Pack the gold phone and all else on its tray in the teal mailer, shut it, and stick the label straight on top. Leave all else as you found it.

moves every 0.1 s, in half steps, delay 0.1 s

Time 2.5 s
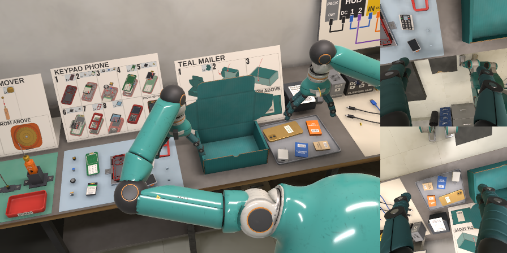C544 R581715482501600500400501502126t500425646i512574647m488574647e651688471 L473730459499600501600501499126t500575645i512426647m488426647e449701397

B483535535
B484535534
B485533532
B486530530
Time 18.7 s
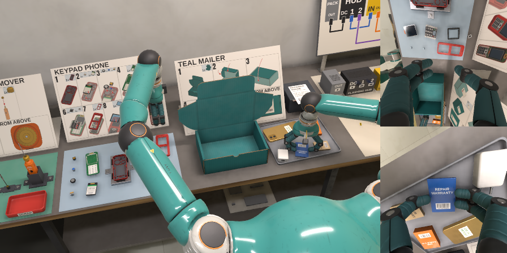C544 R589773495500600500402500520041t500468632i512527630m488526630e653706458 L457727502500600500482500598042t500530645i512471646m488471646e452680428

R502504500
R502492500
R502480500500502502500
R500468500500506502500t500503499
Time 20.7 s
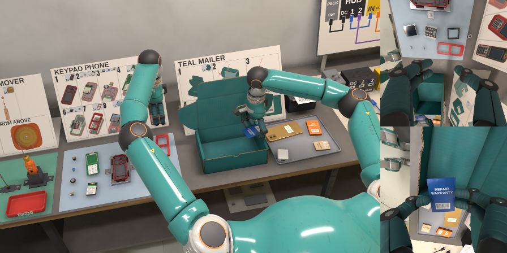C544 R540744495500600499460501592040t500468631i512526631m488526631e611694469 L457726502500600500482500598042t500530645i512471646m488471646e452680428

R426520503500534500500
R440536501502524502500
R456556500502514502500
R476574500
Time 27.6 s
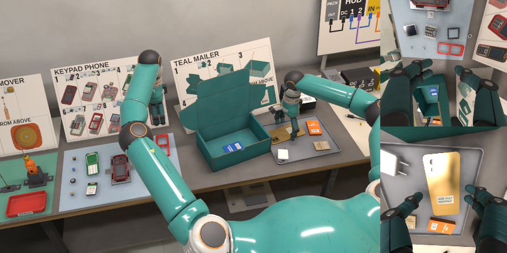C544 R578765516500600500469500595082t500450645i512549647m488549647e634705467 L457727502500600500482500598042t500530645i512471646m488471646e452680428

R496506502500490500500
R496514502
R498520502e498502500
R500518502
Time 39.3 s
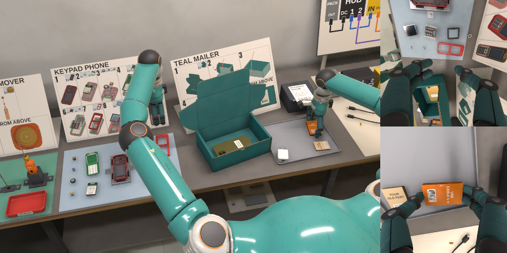C544 R607769522500600501500499600072t500454645i512543646m488543646e650706460 L457727502500600500482500598042t500530645i512471646m488471646e452680428

R500466502502498500500m500489499e500480500
R498456504500496500500e496476500
R485442507500492500500e484474505
R464430505500488500500
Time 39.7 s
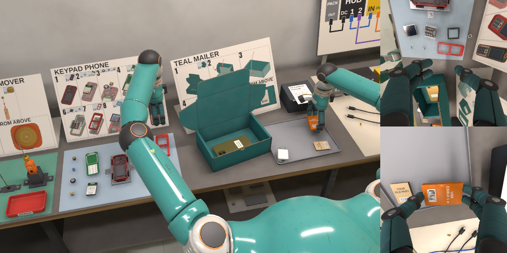C544 R607761522500600501498499600071t500454645i512543646m488542646e650702460 L457727502500600500482500598042t500530645i512471646m488471646e452680428

R438436498500488500500
R415454488500490500500
R400470481500490500500
R396478479500488500500e436488522
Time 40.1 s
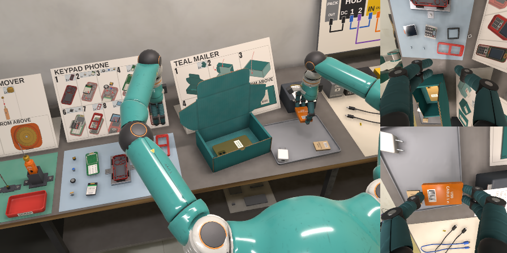C544 R591749521499600502489498599071t500454645i512543646m488542646e642698463 L457727502500600500482500598042t500530645i512471646m488471646e452680428

R394482477500488500500e433486518
R395484475500488500500
R395486473500490500500
R395488471500490500500
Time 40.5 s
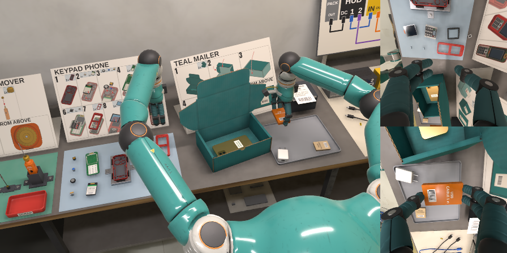C544 R568745516500600502480498598071t500454645i512543646m488542646e627696467 L457727502500600500482500598042t500530645i512471646m488471646e452680428

R395494467500488500500
R398496463500488502500e428492502
R400498461500488502500
R398498461500490500500
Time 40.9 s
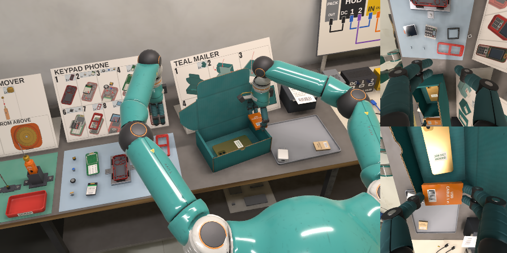C544 R546744509499600501472498596071t500454645i512543646m488542646e611695469 L457727502500600500482500598042t500530645i512471646m488471646e452680428

R398504461500490500500
R400510461500488500500
R413528466500488502500
R434552476
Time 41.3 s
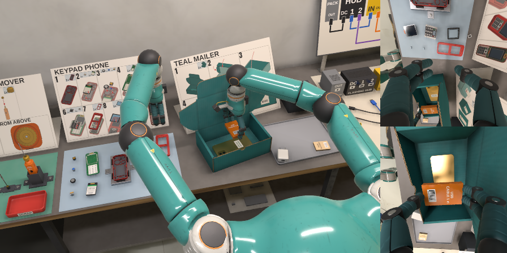C544 R523745500500600501464499593071t500454645i512543646m488542646e592695466 L457727502500600500482500598042t500530645i512471646m488471646e452680428

R463570487500498500500e469530493
R483574493500498500500
R494560497
R500542500
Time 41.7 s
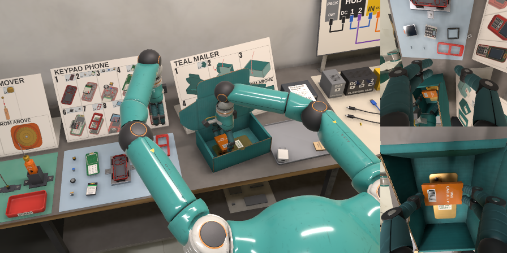C544 R516760498499600501462499592071t500454645i512542646m488542646e584702465 L457727502500600500482500598042t500530645i512471646m488471646e452679428

R500524500
R500520500
R500514500
hold
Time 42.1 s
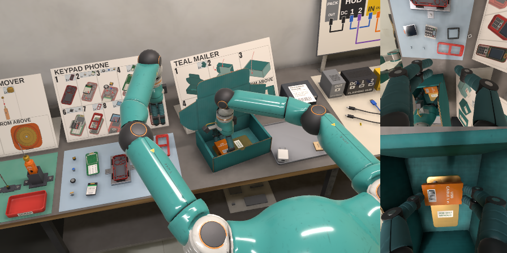C544 R516766498499600501462499592071t500454645i512542646m488542646e584706465 L457727502500600500482500598042t500530645i512471646m488471646e452680428

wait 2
Rt500506500i500495500m500495500
R500498500t500501500i500500501m500500501
R500496500t500499500i500502500m500502500
R500494500t500497500i500502500m500502500
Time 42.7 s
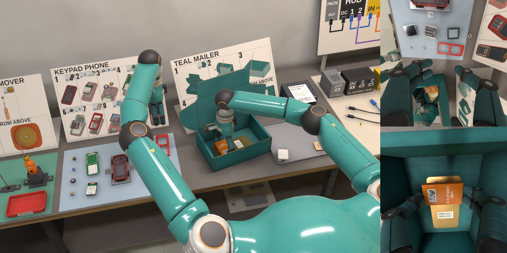C544 R516766498499600501462498592073t500453645i512544647m488544647e584706465 L457727502500600500482500598042t500530645i512471646m488471646e452680428

R500486500t500496500i500503500m500503500
R500472500t500495500i500505500m500505500
R500452500t500498500m500505500
R504436502
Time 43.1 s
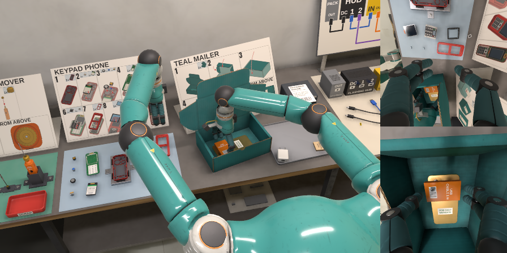C544 R516761498499600501462498592082t500449645i512548647m488548647e584704465 L457727502500600500482500598042t500530645i512471646m488471646e452680428

R523428508500494500500
R546430518500486500500e535458509
R569452528500474500500e559470513
R587478534500466500500e578486515
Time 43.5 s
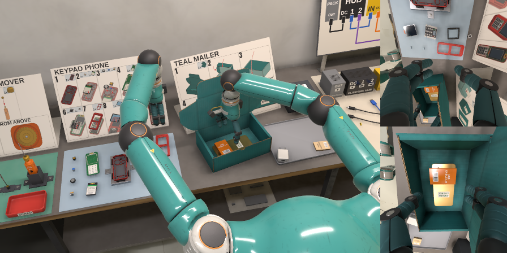C544 R523746500499600501455498589084t500449645i512549647m488550647e588697466 L457727502500600500482500598042t500530645i512471646m488471646e452680428

R600494539500462500500
R604502541500462498500
R602502541502462498500
R602500539502462500500
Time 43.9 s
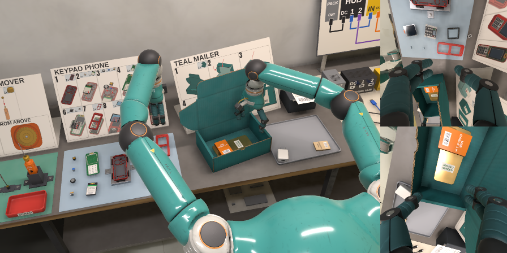C544 R544745509499600501432498573084t500449645i512549647m488550647e606696469 L457727502500600500482500598042t500530645i512471646m488471646e452680428

R602500537500462500500
R601500533500462500500
R600500519500462498500e571498490
R599500503500460498500e579494483
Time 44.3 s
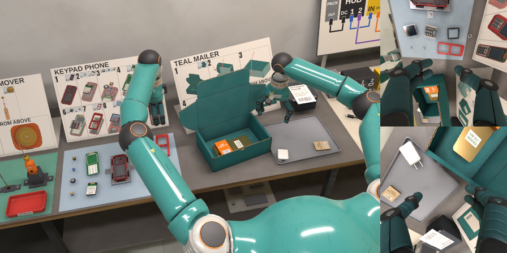C544 R567745516498600501414498550084t500449645i512549647m488550647e622697468 L457727502500600500482500598042t500530645i512471646m488471646e452680428

R597498481500460500500e592496474
R597498465500462500500e595496467
R594498451500462500500
R592502446500462498500
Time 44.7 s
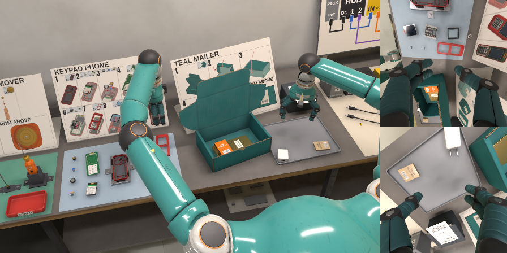C544 R588745511498600500403498523084t500449645i512549647m488550647e642696463 L457726502500600500482500598042t500530645i512471646m488471646e452680428

R586508446500462498500
R576520451500464500500
R557548465498476500500
R536572477498490500500
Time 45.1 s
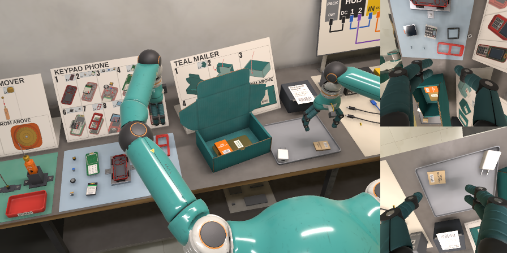C544 R605748500498600501400498496084t500449645i512549647m488550647e661696452 L457726502500600500482500598042t500530645i512471646m488471646e452680428

R517572488
R506554497
R500530500e498502502
hold
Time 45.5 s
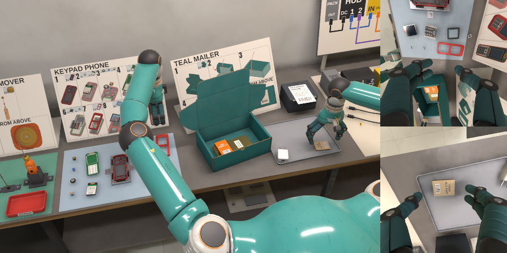C544 R609762497498600500400498494084t500449645i512549647m488550647e666700448 L457727502500600500482500598042t500530645i512471646m488471646e452680428

hold
hold
R500508502500498500500t500506500i500496500m500496500
R500516502t500507500i500495500m500495500
R500520500
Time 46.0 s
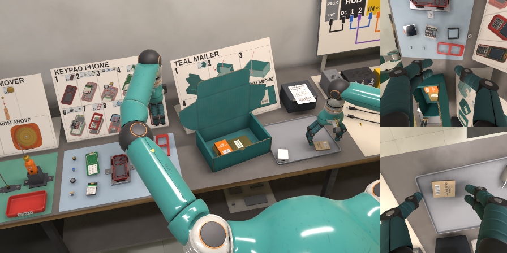C544 R609763498498600500400498493082t500450645i512549647m488549647e666700448 L457726502500600500482500598042t500530645i512471646m488471646e452680428

R500520500t500502500i500495500m500495500
R500520500i500496500m500495500
R500516502t500501500
R500510502t500499500i500499500m500500499
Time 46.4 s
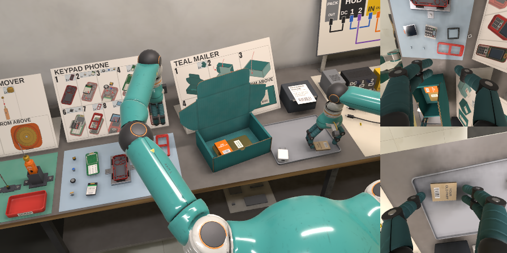C544 R609767498498600500400498493071t500455645i512543647m488543647e666702449 L457727502500600500482500598042t500530645i512471646m488471646e452680428

R500508500500498500500t500504500i500497500m500498500
R500508500t500503500i500499500m500499500
R500506500t500504500i500497500m500497500
R500506500t500501500i500501500m500500501
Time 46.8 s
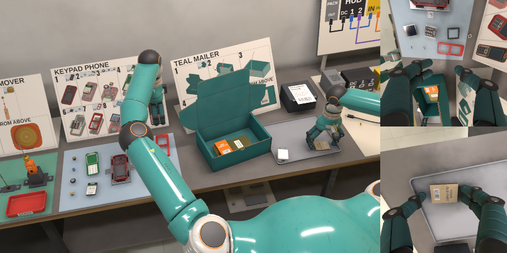C544 R609769498498600500400498492067t500457645i512541647m488541646e666702449 L457726502500600500482500598042t500530645i512471646m488471646e452680428

Rt500501500i500501500m500501500
Rt500501500i500501500m500501500
hold
Rt500505500i500496500m500496500
Rt500512500i500488500m500488500
Ri500488500m500488500
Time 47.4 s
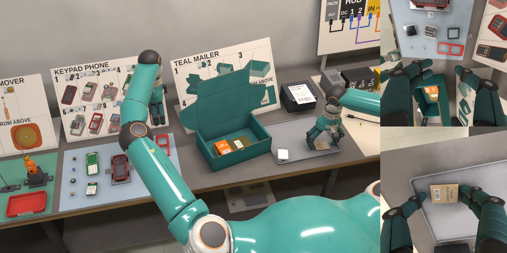C544 R609769498499600500400499492066t500457645i512540647m488540647e665703449 L457727502500600500482500598042t500530645i512471646m488471646e452680428

Rt500512500i500488500m500488500
Rt500512500i500494500m500495500
Rt500502500i500499500m500499500
R496506498t500506499i500496499m500496499
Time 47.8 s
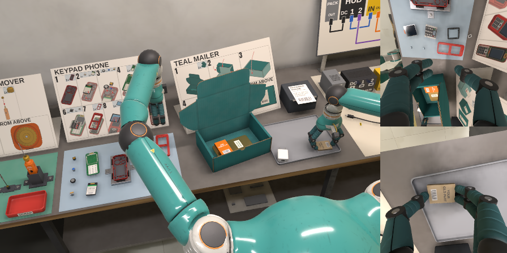C544 R609769498499600500400499492050t500462646i512530647m488530647e665702449 L457726502500600500482500598042t500530645i512471646m488471646e452680428

Rt500511498i500493498m500493498
R498504498t500513498i500492498m500492498
R498494500t500514497i500492498m500492498
R498482500500502502500
R497468506500506502500i500492498
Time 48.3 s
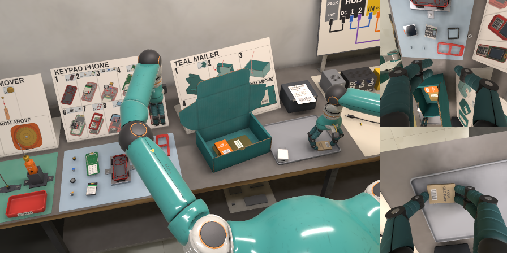C544 R609769498499600500400499492048t500463645i512529647m488529646e665702449 L457727502500600500482500598042t500530645i512471646m488471646e452680428

R493462513500508500500t500512498i500491498m500491498
R488450523500516500500
R479442532500526500500
R457442536500532500500
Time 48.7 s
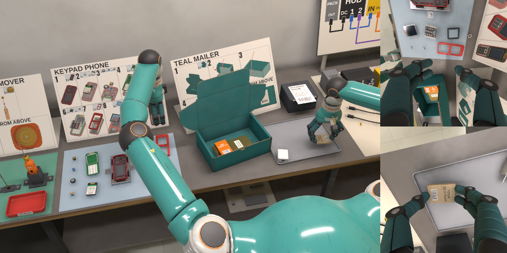C544 R608760501498600500400498499048t500464645i512529647m488529646e664700450 L457726502500600500482500598042t500530645i512471646m488471646e452680428

R435452532498534500500
R416464530500534500500e428488545
R406474526500532500500e420490543
R400478523500532500500e413490540
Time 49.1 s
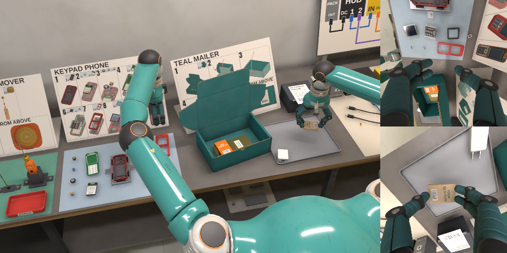C544 R594750508498600500403498524048t500464645i512529647m488529646e651698459 L457727502500600500482500598042t500530645i512471646m488471646e452680428

R397480521500534500500
R397484515500536500500
R396488509500536500500
R396488499502534500500
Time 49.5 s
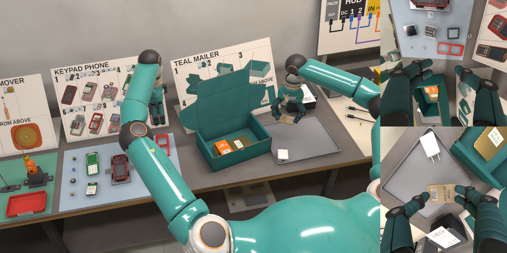C544 R572745512499600500412499548048t500464645i512529647m488529646e631696466 L457727502500600500482500598042t500530645i512471646m488471646e452680428

R398492487502534500500
R399496475500536502500
R401498467500536502500e424494501
R400500465500534500500e419492495
